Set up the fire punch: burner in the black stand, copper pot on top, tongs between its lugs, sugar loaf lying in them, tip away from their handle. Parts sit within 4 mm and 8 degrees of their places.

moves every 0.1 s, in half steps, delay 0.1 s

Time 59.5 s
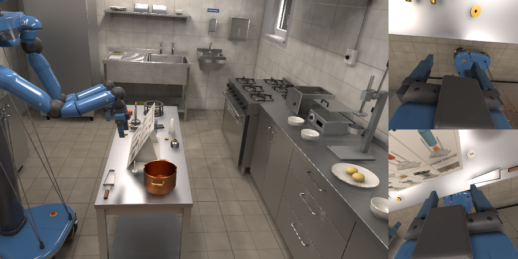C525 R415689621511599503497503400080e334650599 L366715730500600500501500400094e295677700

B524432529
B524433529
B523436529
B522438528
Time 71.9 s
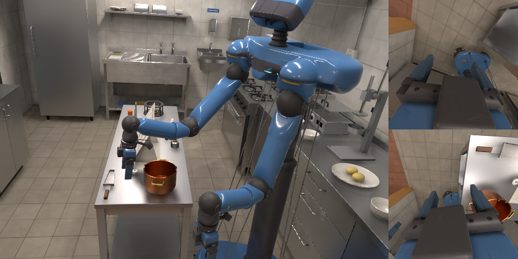C525 R436689527491599493466503594080e504650578 L522715445500600500463500593094e577677498

B488458499
B487455499
B486451499
B486448499
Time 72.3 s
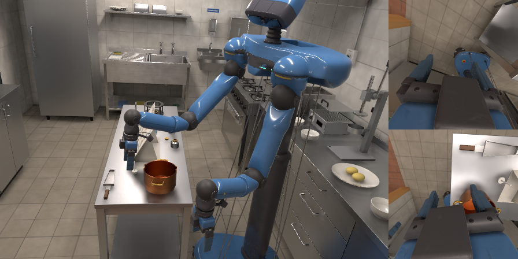C525 R435689546491599493466503594080e502650596 L520715463500600500463500593094e576677517

B485446499
B484444499
B484442500
B484442500
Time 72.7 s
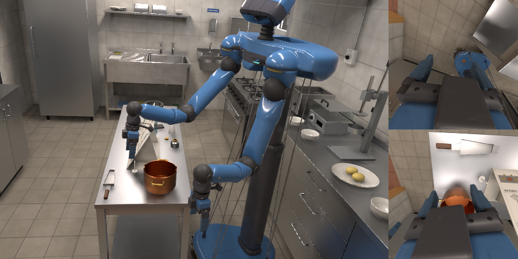C525 R433689568491599493466503594080e500650621 L518715485500600500463500593094e573677542

B483441499
B483441498
B484441499
B484442499
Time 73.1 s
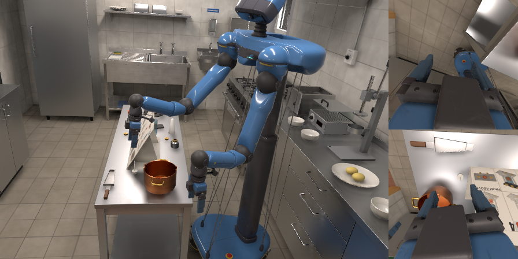C525 R430689599491599493466503594080e498650648 L515715515500600500463500593094e571677569

B484443499
B485445499
B486448500
B486451499
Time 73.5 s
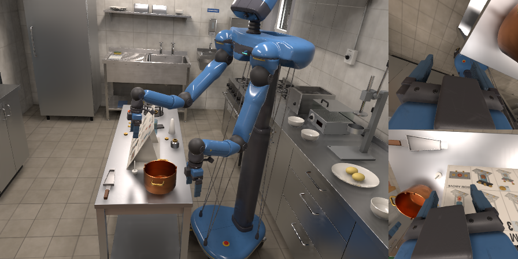C525 R427689625491599493467503594080e495650675 L512715542500600500463500593094e568677595

B486454499
B488457499
B489461500
B490466500
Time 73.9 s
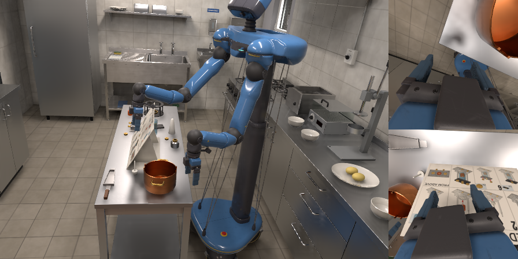C525 R426689647491599493467503594080e494650696 L510715563500600500464500593094e566677616

B491470500
B493475499
B495479499
B496485500
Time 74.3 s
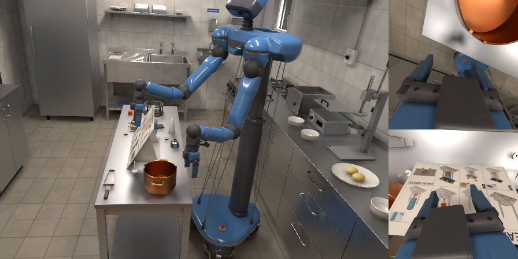C525 R425689660491599493467504594080e493650710 L509715576500600500464500593094e565677630

B497490500
B499495500
hold
hold
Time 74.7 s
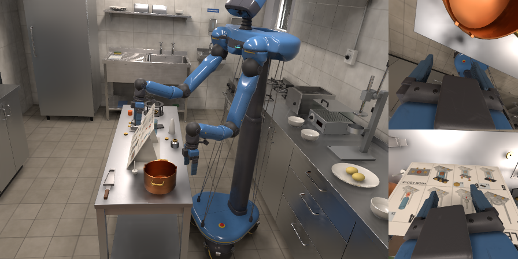C525 R424689667491599493467504594080e492650715 L508715583500600500464500593094e565677635

hold
hold
hold
R515478507495500509500
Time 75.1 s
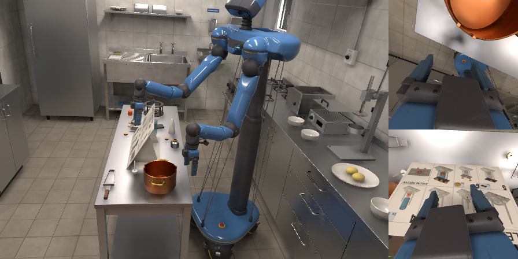C525 R424689666491599493467503594080e492650715 L508715582500600500464500593094e565677635

R534458513493500518500
R551442517491500526500
R560434519490500531500
R569434523490498531500
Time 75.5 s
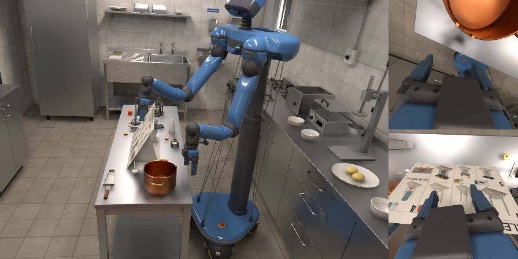C525 R430681668479597489466504594080e500658719 L508715582500600500464500593094e564677635

R574444527491498529500
R581468531494498526500
R585494532497496519500
R584522533501494508500
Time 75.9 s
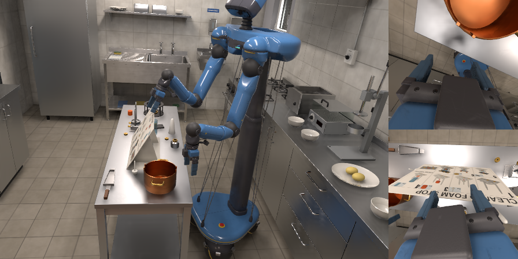C525 R446669674458589482464502593080e515670725 L508715582500600500464500593094e565677635

R578548534506492499500
R571568533509492489500
R564580532510492485500
R555586530511492481500
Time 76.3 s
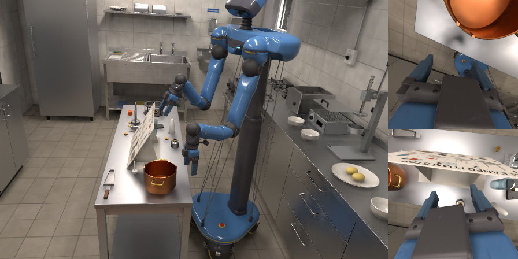C525 R463679681458589482459499591080e530677736 L508715582500600500464500593094e565677635

R549588528509490479500
R545590527509490479500
R544592526509492479500
R539592522509494479500
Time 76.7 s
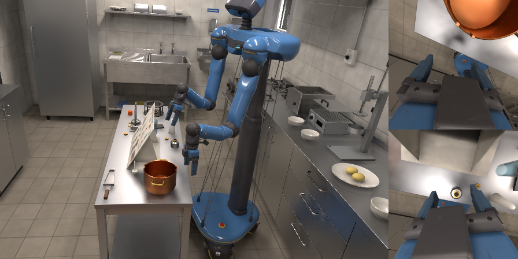C525 R475698687473595487453499588080e539680746 L508715582500600500464500593094e565677635

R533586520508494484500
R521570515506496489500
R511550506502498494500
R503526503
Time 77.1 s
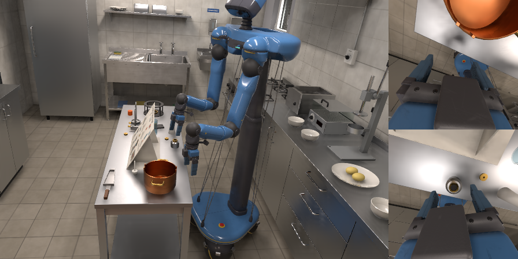C525 R482717691485599492449500586080e544681751 L508715582500600500464500593094e565677635

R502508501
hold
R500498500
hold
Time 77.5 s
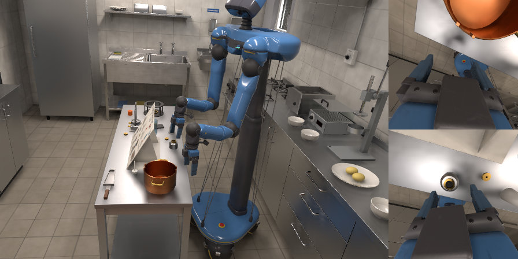C525 R482720692486599492449500586080e544681752 L508715582500600500464500593094e565677635

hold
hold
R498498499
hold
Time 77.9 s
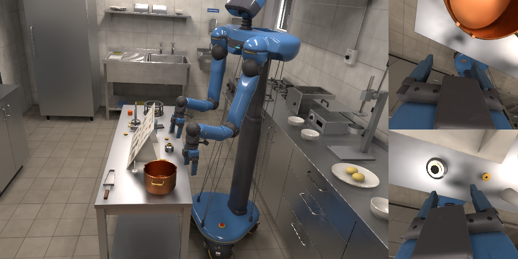C525 R482720692486599492449500586080e544681752 L508715582500600500464500593094e565677635

hold
hold
R491498480
R479498456
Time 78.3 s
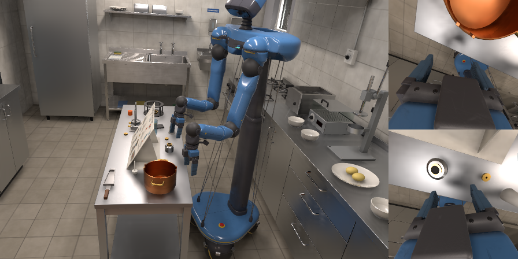C525 R482720691486599492449500586080e544681752 L508715582500600500464500593094e565677635

R469500438501498498500
R464506431
R472530446
R486554470
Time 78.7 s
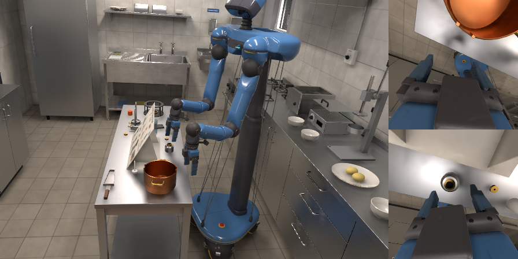C525 R476720679487599492448500585080e535679742 L508715582500600500464500593094e565677635

R496562489
R500556500
R503542503
R502528501
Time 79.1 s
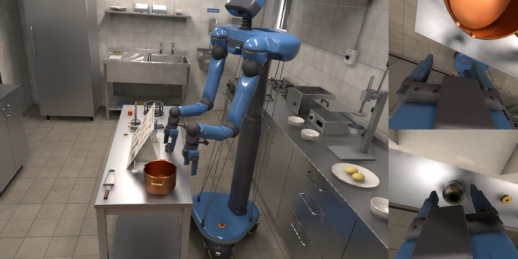C525 R474734675487599492448500586080e534679739 L508715582500600500464500593094e565677635

R500514500
R500504500
hold
R502500501500500500460
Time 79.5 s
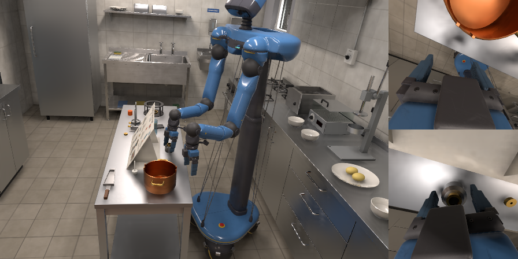C525 R474737675487599492448500585080e534679740 L508715582500600500464500593094e565677635

hold
R500500500
hold
hold
R500500500
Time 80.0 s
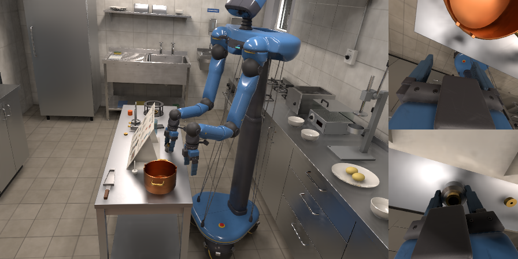C525 R474737675487599492448500585057e534679740 L508715582500600500464500593094e565677635

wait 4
R502502501
hold
hold
R499474507
R499448517500502500500
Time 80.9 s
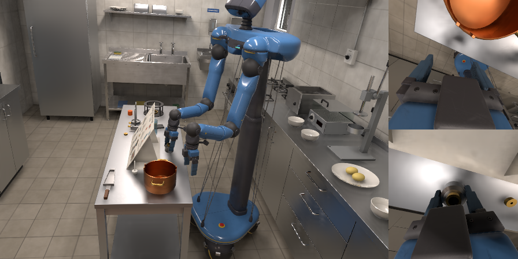C525 R474737675487599492448500585056e534679740 L508715582500600500464500593094e565677635

R491436542498506499500
R485436571498508499500
R481442588498510499500
R480452596498510499500
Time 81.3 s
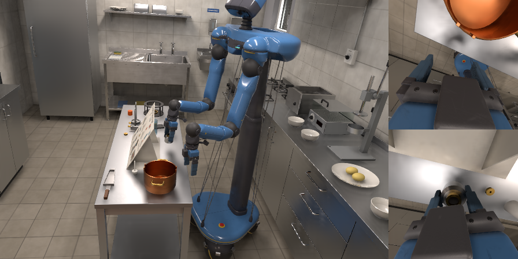C525 R471723687487599491452501588056e536680744 L508715582500600500464500593094e565677635

R478458599498512499500
R478462599500512500500
R478464599499512502500
R475464602499514502500
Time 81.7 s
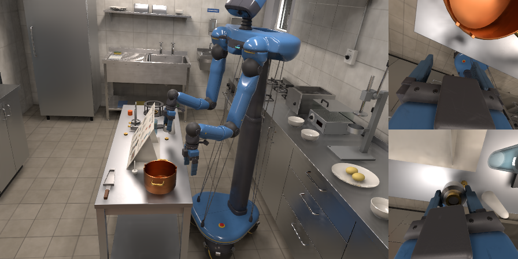C525 R467714708487599491460503591056e540681751 L508715582500600500464500593094e565677635

R472468602499514502500
R472470602500514503500
R468474604500514503500
R467480602502514501500
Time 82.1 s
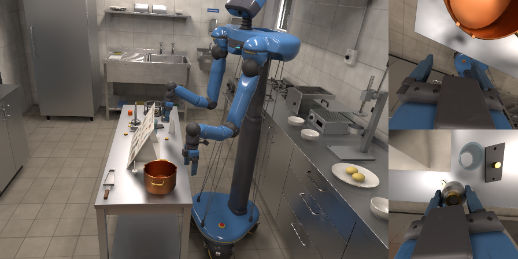C525 R461707730484598490469504595056e542681754 L508715582500600500464500593094e565677635

R466486604503516503500
R464490606503518503500
R464494606502518501500
R464496606502518501500
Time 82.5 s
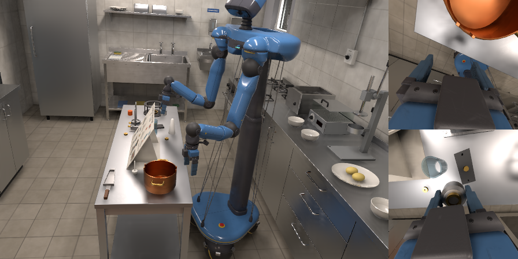C525 R454704753482598493481504598056e537681755 L508715582500600500464500593094e565677635

R466498607503518500500
R466498607504516498500
R466496607504516498500
R466496607503518500500
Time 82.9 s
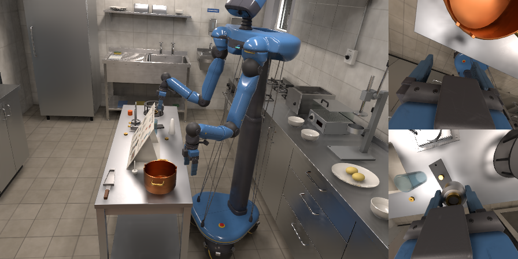C525 R447704776483598496494503600056e529679760 L508715582500600500464500593094e565677635

R466496607501518498500
R469496607501516498500
R469498607503516500500
R467500608503516500500
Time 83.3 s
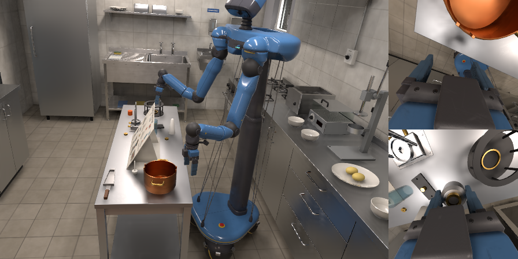C525 R440703799483599499506502600056e519675768 L508715582500600500464500593094e565677635

R466500607501516498500
R467504605503516500500
R470516602503516500500
R473528592503514500500
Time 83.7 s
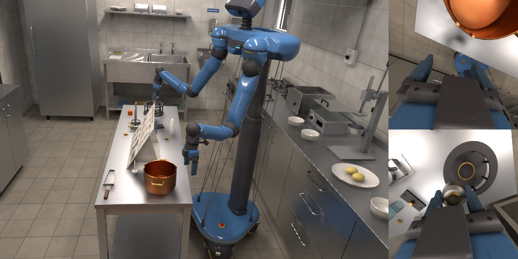C525 R434704819484599502517501599056e509669779 L508715582500600500464500593094e565677635

R482536563503510500500
R490538534
R495522512502502501500
R499506502
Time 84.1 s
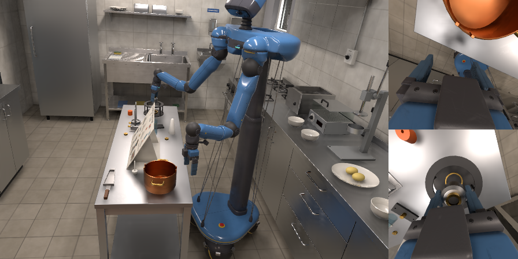C525 R430713834485599504524500597056e504664786 L508715582500600500464500593094e565677635

hold
hold
R497520500
R497542500498500499500
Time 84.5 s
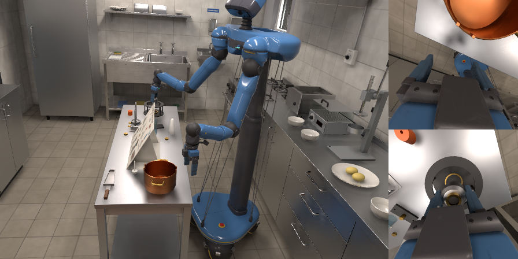C525 R429713834485599504524500597056e504664786 L508715582500600500464500593094e565677635

R497554500
R498558499
R501556498
R501550498
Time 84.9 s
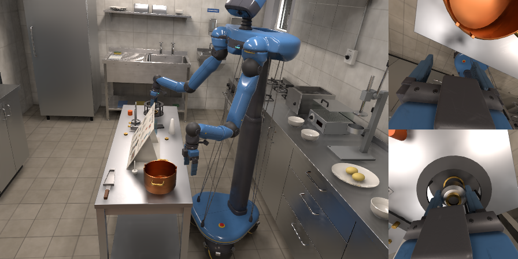C525 R429724834486599503524500597056e503663786 L508715582500600500464500593094e565677635

R500536500
R500522500
R500514500
R500514500500500500510
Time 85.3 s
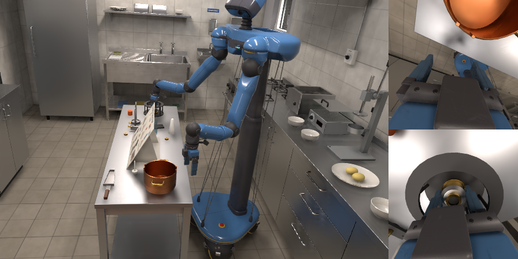C525 R429734833486599503524500597056e502663787 L508715582500600500464500593094e565677635

R500508500
hold
hold
hold
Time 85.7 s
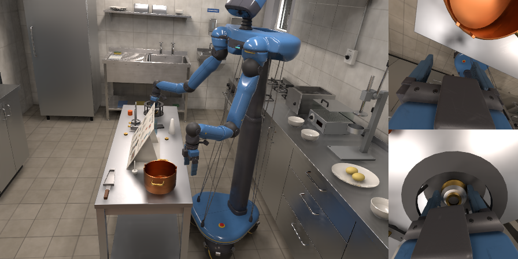C525 R429735833485599503524500597066e502662787 L508715582500600500464500593094e565677635

hold
R500472500 L484480484498486506460
R500442500 L467460468495470509460
R500422500 L450450453494458511460
R505420494 L437450448494450511500
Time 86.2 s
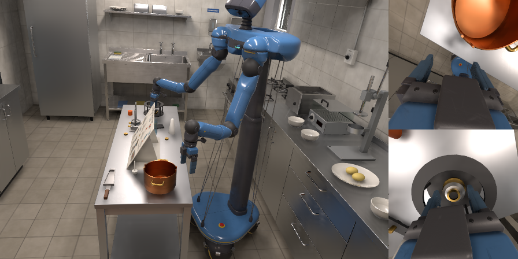C525 R429727834485599504524500597066e503663786 L504709578496600497450500587094e562676632

R517432467 L425468446496448507500
R531450435501498496500 L426492451497450503464
R540472414502496494500 L447516467497464500500
R544490406502496494500 L473530483499482502500
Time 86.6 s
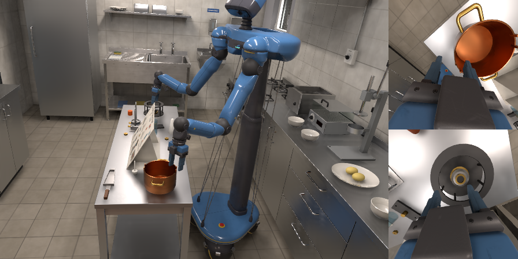C525 R432714826486599504524499597066e507667781 L490704568494600493424500565054e550668623

R546504403499496494500 L489524494499492502500
R548512402
R547522406498496496500
R544530406497496495500
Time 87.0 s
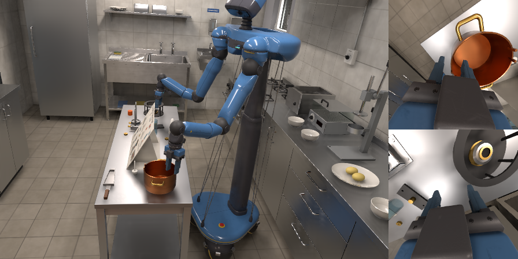C525 R443714803489599505521498598066e518675769 L486708565494599492418500557042e548667622

R541534410497496495500
R539536415497494497500
R531530432
R522520451498498499500
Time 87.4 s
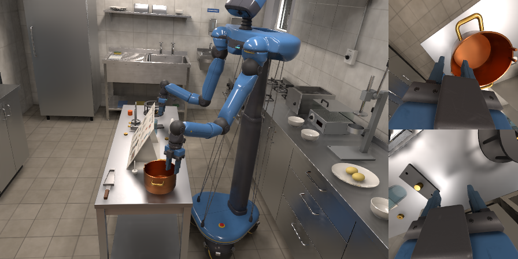C525 R452722784492600503517499598066e530679761 L486709565494599491418500558042e548667622

R513510475498498499500
hold
hold
hold
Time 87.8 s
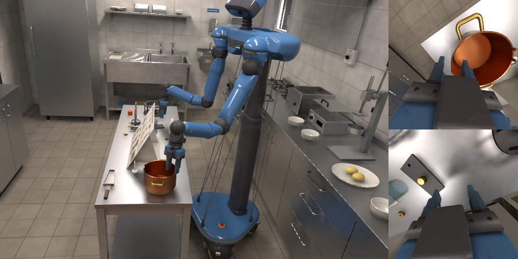C525 R454724779492600502516499599066e535680759 L486708565494599491418500558042e548667622

hold
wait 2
L501498498
hold
hold
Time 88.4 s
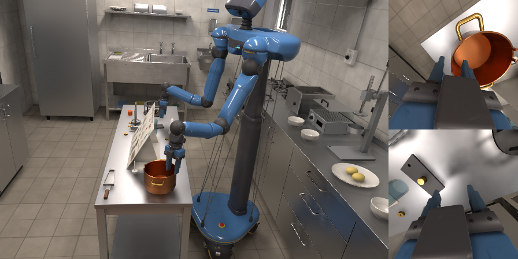C525 R454724779492600502516499599066e535680759 L486708565494599492418500558042e548667622

hold
L501528498500500500488
L503558497
L503572497
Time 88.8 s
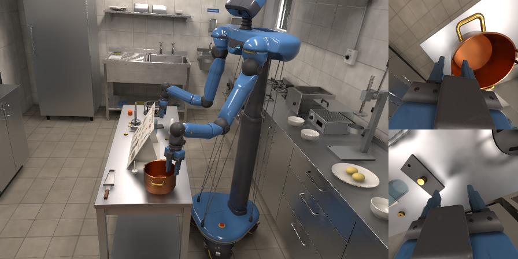C525 R454724779492600502516499599066e535680759 L486711565494599491418500558042e548667622

L501568498499502502500
L500554500
R500500500 L500536500
L500516500
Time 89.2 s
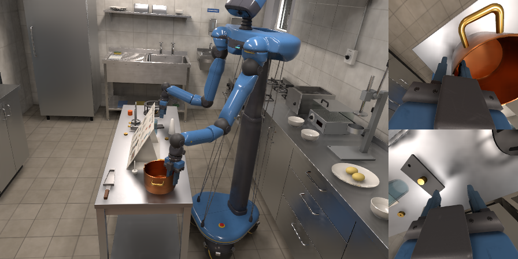C525 R454724779492600502516499599066e535680759 L486726565494599491419500558030e550668623

L502504501
hold
L500500500500500500470
hold
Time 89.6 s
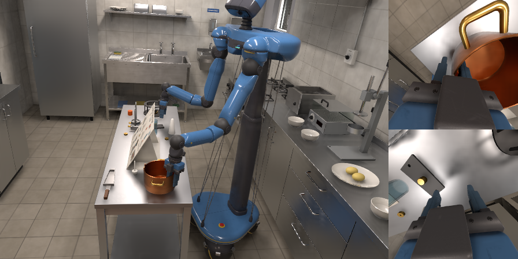C525 R454724779492600502516499599066e535680759 L486728565494599491419500558030e550668623

hold
hold
hold
hold
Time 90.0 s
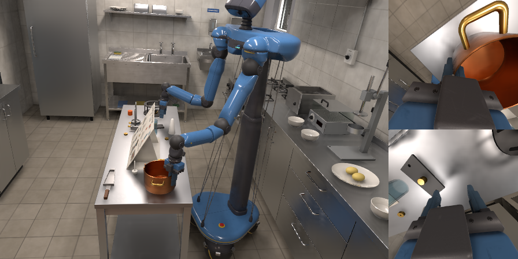C525 R454724779492600502516499599066e535680759 L486728565494599491419500558007e550668623

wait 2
L500472500500500500500
L498442496500498500500
L492410485501496506500
L492390475501492508500
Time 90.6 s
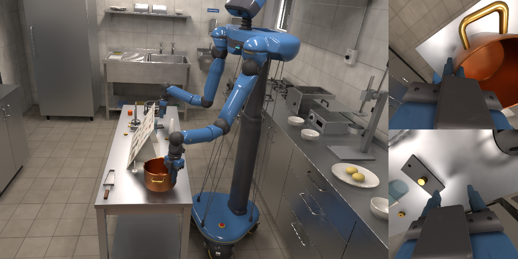C525 R454724779492600502516499599066e535680759 L486721564496599490418502558007e549668623

L491382467499488507500
L488386461498486509500
L485390459497486510500
L486390457495486512500
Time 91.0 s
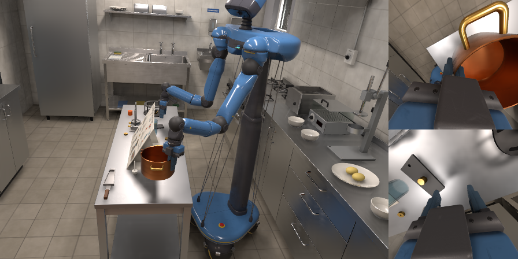C525 R454724779492600502516499599066e535680759 L484698556493599488414500550007e545663617

L488394459495486512500
L489398460494486513500
L490416468494490513500
L494438479495492512500
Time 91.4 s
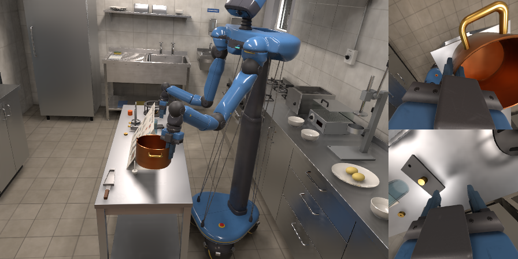C525 R454724779492600502516499599066e535680759 L481677547489598482409497541007e539655609

L498464490
hold
hold
L500494503502500507500
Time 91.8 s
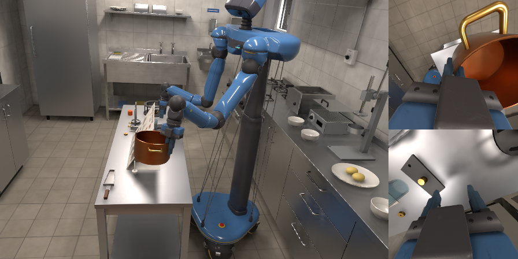C525 R454724779492600502516499599066e535680759 L481671545487597480408496539007e538652607

hold
L502492501502500507500
hold
hold
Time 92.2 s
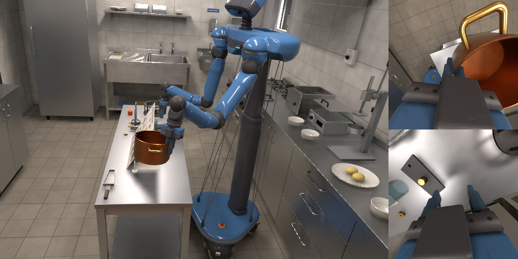C525 R454724779492600502516499599066e535680759 L480671544486597481408494539007e538652606

hold
hold
L501492506502500507500
L499490507
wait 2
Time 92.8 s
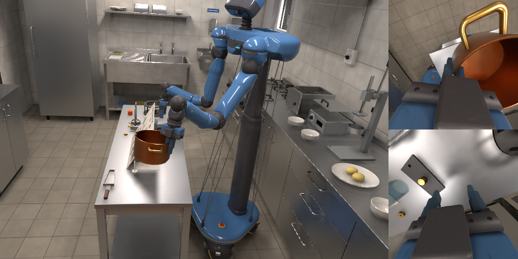C525 R454724779492600502516499599066e535680759 L480671545485597481408493539007e539652607

hold
hold
B500500494
B501499484
L501492506 B501497473
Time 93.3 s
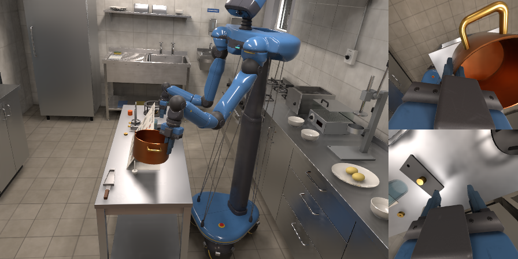C525 R455723781492600503518499598066e535680759 L478671546485597481409493540007e538652607

B501496462
B501495452
B501494443
B501493436
